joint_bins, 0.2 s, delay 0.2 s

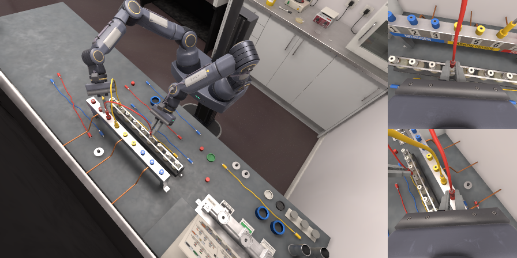R joints 17 56 41 60 -19 51 -56, 685 -85 194, 31 62 -72, 90 -44 1, 11. L joints -13 39 6 108 -105 33 107, 582 103 135, 70 5 -71, 7 -100 0, 11. Torso joints 522. Base. Camera 904 463 956, -49 -24 -84, -67 72 18

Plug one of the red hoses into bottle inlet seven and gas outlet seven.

129 129 129 128 128 128 127 1 128 128 128 128 127 128 129 1 128 128 128 128
